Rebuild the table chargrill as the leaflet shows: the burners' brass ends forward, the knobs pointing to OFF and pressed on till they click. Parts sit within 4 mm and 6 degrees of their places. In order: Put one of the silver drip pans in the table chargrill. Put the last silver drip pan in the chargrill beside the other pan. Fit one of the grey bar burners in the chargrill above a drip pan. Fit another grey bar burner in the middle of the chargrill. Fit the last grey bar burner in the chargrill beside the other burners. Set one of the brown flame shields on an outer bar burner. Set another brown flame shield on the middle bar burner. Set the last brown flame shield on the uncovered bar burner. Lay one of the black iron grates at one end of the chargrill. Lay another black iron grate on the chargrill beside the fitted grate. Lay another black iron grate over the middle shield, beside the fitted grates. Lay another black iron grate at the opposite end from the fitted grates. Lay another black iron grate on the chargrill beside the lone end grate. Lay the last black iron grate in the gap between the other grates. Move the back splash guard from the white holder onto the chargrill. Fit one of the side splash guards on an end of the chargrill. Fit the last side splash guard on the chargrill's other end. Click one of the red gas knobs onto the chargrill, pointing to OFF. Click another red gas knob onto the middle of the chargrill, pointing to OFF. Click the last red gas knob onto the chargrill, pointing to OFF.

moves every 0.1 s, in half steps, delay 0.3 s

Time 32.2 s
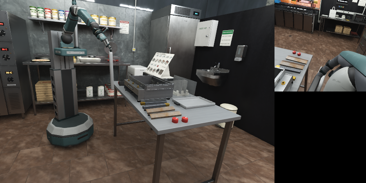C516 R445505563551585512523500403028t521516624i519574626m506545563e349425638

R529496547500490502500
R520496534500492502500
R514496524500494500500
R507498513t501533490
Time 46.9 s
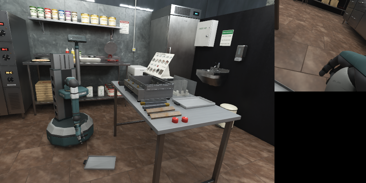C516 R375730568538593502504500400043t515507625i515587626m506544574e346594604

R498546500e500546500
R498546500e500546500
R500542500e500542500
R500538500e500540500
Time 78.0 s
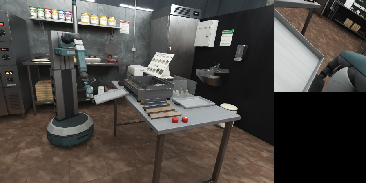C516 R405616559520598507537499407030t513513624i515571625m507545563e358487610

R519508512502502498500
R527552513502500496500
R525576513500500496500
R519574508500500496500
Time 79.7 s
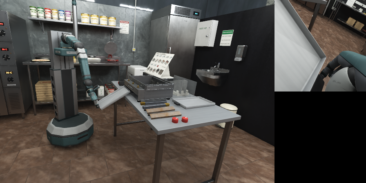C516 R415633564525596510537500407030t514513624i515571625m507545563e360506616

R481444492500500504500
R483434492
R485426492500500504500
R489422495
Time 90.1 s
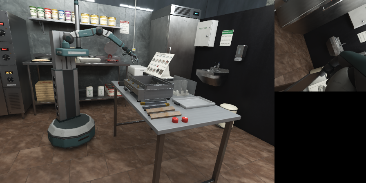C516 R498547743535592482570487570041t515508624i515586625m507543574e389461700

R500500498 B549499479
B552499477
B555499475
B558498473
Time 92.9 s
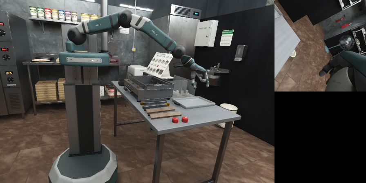C516 R595547451518592465598487516041t515508624i515586625m507543574e481461480

B548499480
R500500500 B544499482
R500500502 B540499482
R500498504 B536499484
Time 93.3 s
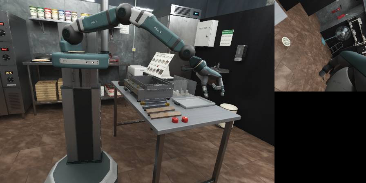C516 R593547412515592464599487508041t515508624i515586625m507543574e482461450

B532499487
B527499489
B522499491
B518499493
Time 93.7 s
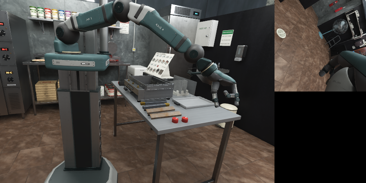C516 R591547384513592463599487503041t515508624i515586625m507543574e482461428

B513500495
B509500497
hold
hold
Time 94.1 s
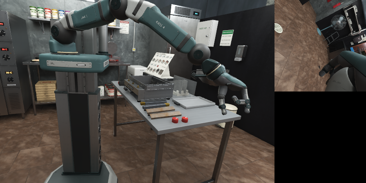C516 R588547368512592463599487499041t515508624i515586625m507543574e481461415

hold
hold
hold
hold
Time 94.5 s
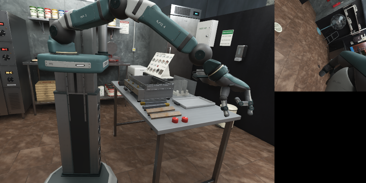C516 R588547366512592463599487499041t515508624i515586625m507543574e481461413

hold
hold
B501500501
B504500506
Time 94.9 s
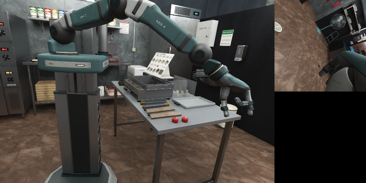C516 R588547365512592463599487499041t515508624i515586625m507543574e481461413

B510500513
B516500521
B523501529
R500500500 B528501537
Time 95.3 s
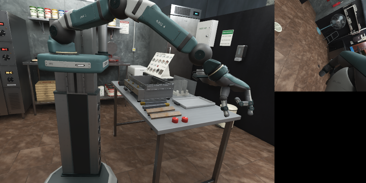C516 R588547365512592463599487499041t515508624i515586625m507543574e481461412

R502500502 B534501543
B539502549
B544503556
B548503561
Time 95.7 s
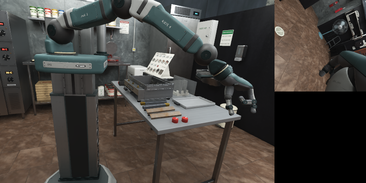C516 R596547370515592464599487507041t515508624i515586625m507543574e485461409

R500500502 B553504564
R500500500500500500500 B557504569
B560504572
B562505576
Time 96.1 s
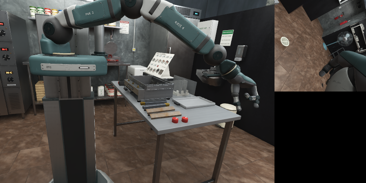C516 R610547383520592467597487522041t515508624i515586625m507543574e495461404

R500500502 B565506580
B567506580
B569506579
R500500500 B569506581
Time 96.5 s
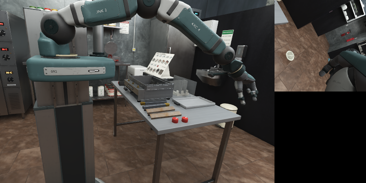C516 R625547404527592472589487543041t515508624i515586625m507543574e508461400

B570506582
R500500504 B570506582
B568506581
B567506580
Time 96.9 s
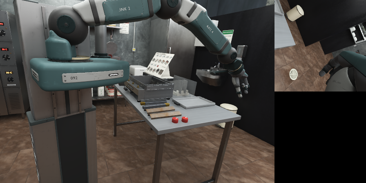C516 R637547431533592480576487564041t515508624i515586625m507543574e525461398

B566505577
B563505574
B561505573
B557505568
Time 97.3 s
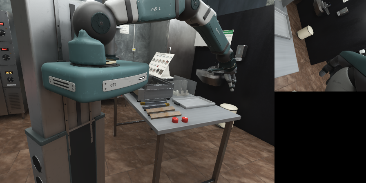C516 R642547462537592489557487581041t515508624i515586625m507543574e542461400

R500500500 B553504562
B549504557
B545503551
B540503545
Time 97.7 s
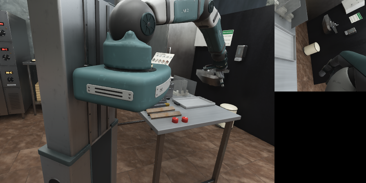C516 R640547488539592497538487592041t515508624i515586625m507543574e556461406

B535502539
R500498498 B529502531
B524501524
B518501517
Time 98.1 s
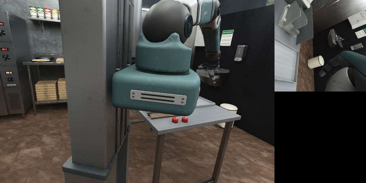C516 R634547507539592504522487597041t515508624i515586625m507543574e565461412

R500500498 B512501511
R500500498 B506501505
hold
hold
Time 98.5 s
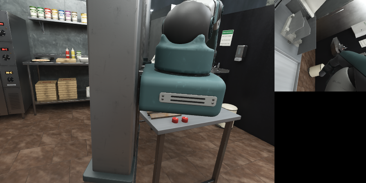C516 R631547517538592507513487598041t515508624i515586625m507543574e571461416

hold
hold
hold
hold
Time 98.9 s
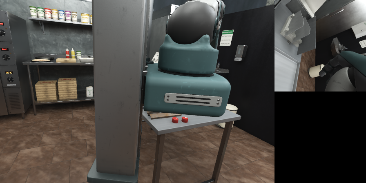C516 R632547517538592507513487598041t515508624i515586625m507543574e572461416

hold
hold
hold
R496502500 B500500500
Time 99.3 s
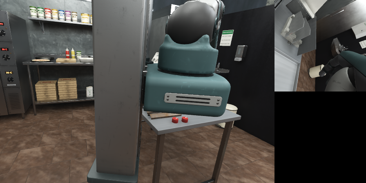C516 R631547517538592508513487598041t515508624i515586625m507543574e572461416

R480514502498494498500
R461528504496490496500
R441542508495484491500
R424552510495478489500
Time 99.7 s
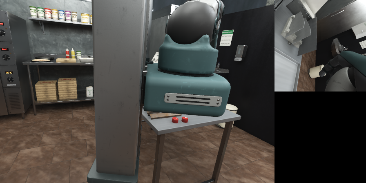C516 R630548517538592508512487598041t515508624i515586625m507543574e571461416

R414560511495476489500
R412564511495476489500
R410566510493476489500
R408564510493474489500
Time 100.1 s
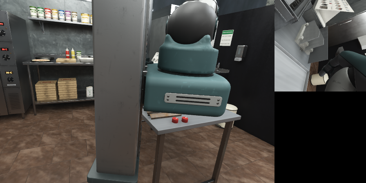C516 R617557519543590510498490599041t515508624i515586625m507543574e567462419

R408562512495474487500
R410564510495474487500
R423564508497478490500
R439562507499484494500
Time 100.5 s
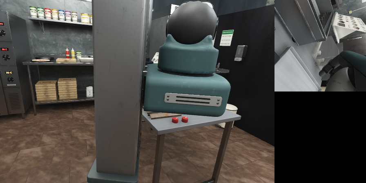C516 R598571521549586515479496598041t515508624i515586625m507543574e560466423

R461554504498490496500
R482540502
R494522501
hold
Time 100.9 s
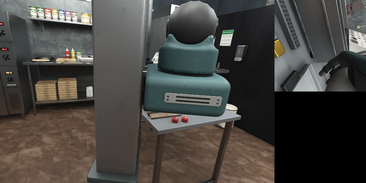C516 R584585523552583520465500594041t515508624i515586625m507543574e554475427

hold
R498498500
hold
hold
R500516500
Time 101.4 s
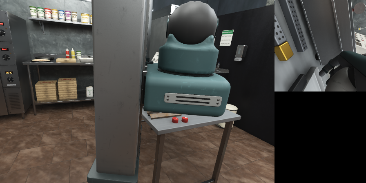C516 R583589524552583520464500593041t515508624i515586625m507543574e553480428

R502534502
R502546502
R502546502
R500538500
R498528498
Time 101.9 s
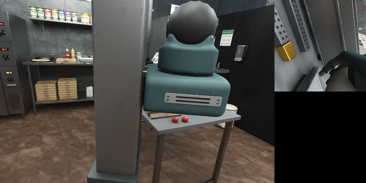C516 R583592524552583520464500593041t515508624i515586625m507543574e553483428

R498514500
R500504500
hold
Rt500505500i500495500
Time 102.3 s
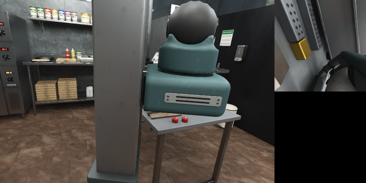C516 R583601524552583520464500593041t515508624i515586625m507543574e553492428

hold
Rt500505500i500495500
Rt500504500i500495500
Rt500503500i500495500
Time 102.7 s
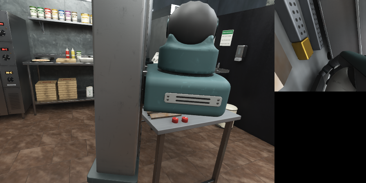C516 R583601524552583520464500593038t515510624i515583625m507543574e553492428

Rt500503500i500495500
Rt500498500i500495500
Rt500505500i500495500
Rt501519497i502483496m500500497
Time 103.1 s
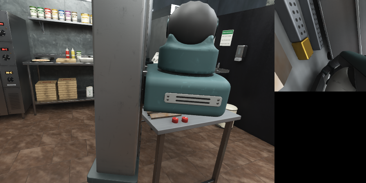C516 R583601524552583520464500593031t515514624i515577625m507543574e553492428

Rt502532493i503472492
Rt503535491i504469490m500500497
Rt503536490i504467489m500500497
Rm500500497
Rm500500497
Ri506467489m500500497
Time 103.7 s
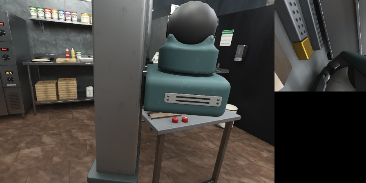C516 R583601524552583520464500593028t515516624i514574625m507543571e553492428

hold
Rm500500497
R498498500
R498486500500498498500m500500497
R498472500
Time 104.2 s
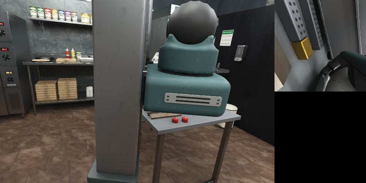C516 R583601524552583520464500593027t515516624i516574625m507543567e553492428

R498462500
R498456500m500501499
R498454500
R498456500
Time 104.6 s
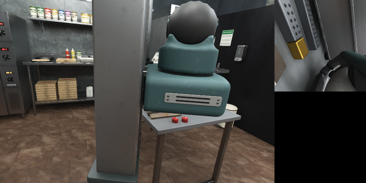C516 R583598524553582521463500593028t516516624i517574625m507544564e553489428

R498456500
R498450498
R496440498
R496428498
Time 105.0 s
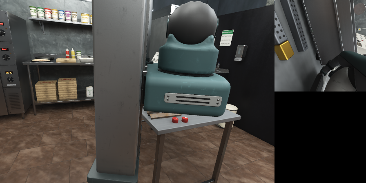C516 R583589524552582521463500593028t516516624i517574625m507544563e553481428

R494418497
R492412495
R492412495498500502500
R492412495
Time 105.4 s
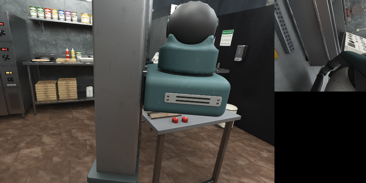C516 R582575524552583521463500593028t516516624i517574625m507544563e552469427

R494412495
R498410496
R504410498
R510412503500500498500
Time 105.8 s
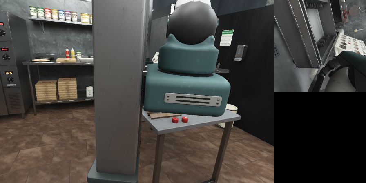C516 R580557523551583521463500593028t516516624i517574625m507544563e550454423

R525418509500500496500
R539426512503500494500
R554438518503500490500
R568452523505500489500
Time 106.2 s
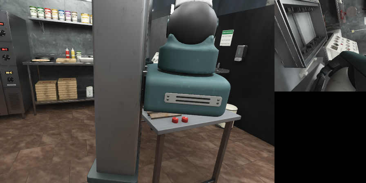C516 R581538523552583521463500593028t516516624i517574625m507544563e549443417

R575468528505500487500
R573474528506500485500
R554454518503500488500
R529428507503500492500
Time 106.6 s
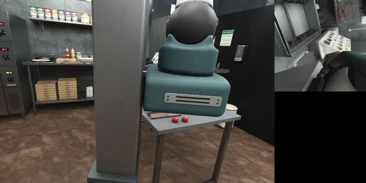C516 R593526528557579523463500593028t516516624i518574625m507544563e552441415

R504412496502498496500t503535490m500501500
R489408491
R481408488500498498500
R477410487500498498500
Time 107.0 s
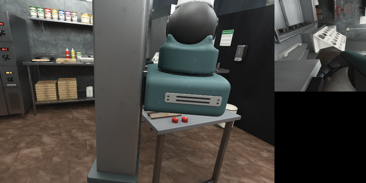C516 R603515532562574525462500593028t516516624i518574625m507545563e556444416

R477408485500498500500
R477410485500498500500
R477414487
R479420488500498500500
